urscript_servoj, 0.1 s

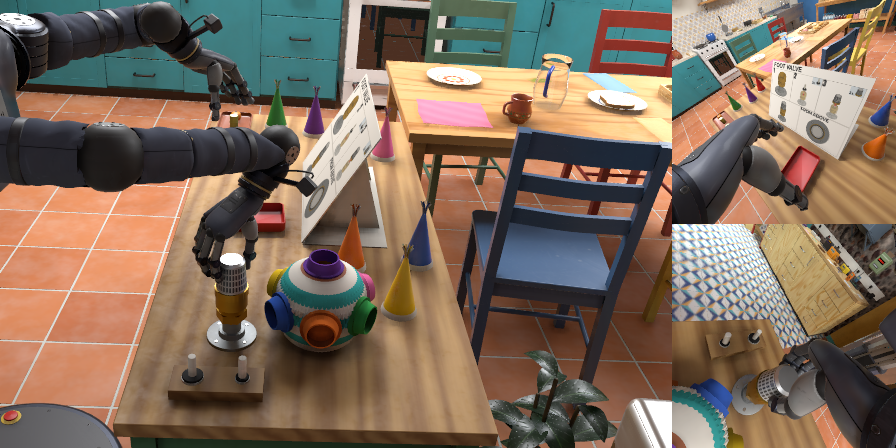R joints 90 -3 -106 52 -75 114 8, 533 -45 946, 0 0 -100, -69 -72 0, 43, tips 15 17 125, 21 76 126, 4 74 126, -12 74 122, -28 76 110. L joints 80 66 -64 136 56 -115 129, 460 311 1100, 34 -14 -93, -38 -93 0, 96, tips 15 12 123, 21 -106 124, 4 -106 125, -13 -107 122, -28 -104 102. Torso joints 711. Base. Camera 742 -1024 1615, -3 87 -50, 99 8 7
servoj([1.5711, -0.0437, -1.8521, 0.9122, -1.3118, 1.9919, 0.1366]) # right
rq_move(140) # right
set_thumb([0.015, 0.017, 0.125]) # right
set_index([0.021, 0.076, 0.126]) # right
set_middle([0.004, 0.074, 0.126]) # right
set_ring([-0.012, 0.074, 0.122]) # right
set_little([-0.028, 0.076, 0.110]) # right
servoj([1.3939, 1.1549, -1.1126, 2.3649, 0.9766, -2.0131, 2.2491]) # left
rq_move(0) # left
set_thumb([0.015, 0.012, 0.123]) # left
set_index([0.021, -0.106, 0.124]) # left
set_middle([0.004, -0.106, 0.125]) # left
set_ring([-0.013, -0.107, 0.122]) # left
set_little([-0.028, -0.104, 0.102]) # left
set_torso([0.711])
set_base([0.000, 0.000, 0.0000])

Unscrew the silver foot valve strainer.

servoj([1.5730, -0.0451, -1.8528, 0.9133, -1.3146, 1.9924, 0.1293]) # right
rq_move(180) # right
set_thumb([0.016, 0.023, 0.124]) # right
set_index([0.021, 0.073, 0.125]) # right
set_middle([0.004, 0.073, 0.125]) # right
set_ring([-0.012, 0.069, 0.122]) # right
set_little([-0.028, 0.072, 0.109]) # right
